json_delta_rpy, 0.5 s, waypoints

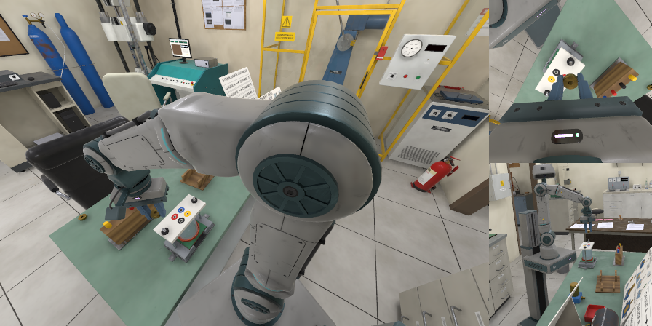R 347 158 1110, 1 -1 -100, 40 91 0, 26. Base. Camera -9 101 1528, 61 -44 -66, -59 -81 0

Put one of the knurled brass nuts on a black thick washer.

{"arm": {"position": {"x": -7.4, "y": 5.3, "z": -23.9}, "rotation": {"roll": -0.2, "pitch": 0.2, "yaw": 3.4}, "grip": 0.15}, "base": {"forward": 0.0, "left": 0.1, "turn_left": 0.0}}
